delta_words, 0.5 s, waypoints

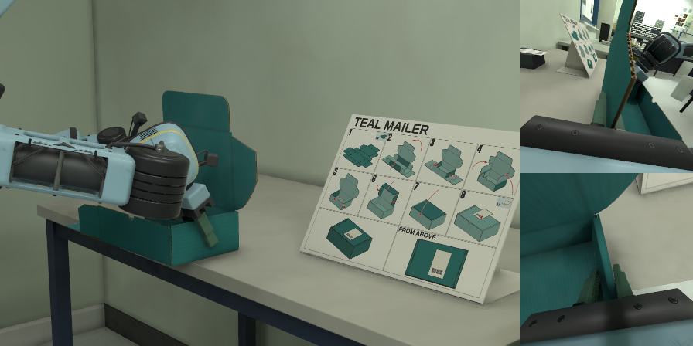R -108 418 1550, 38 88 27, 66 -5 -75, 26. L -210 322 1771, 66 15 -74, -75 3 -66, 3. Base. Camera 1235, 0 18 98, 100 1 0

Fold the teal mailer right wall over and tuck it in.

R right 4 down 7 tipaway 1 cw 2 tipleft 2 close 16 L right 2 down 14 near 4 cw 1 tipleft 2 close 3 B500500500
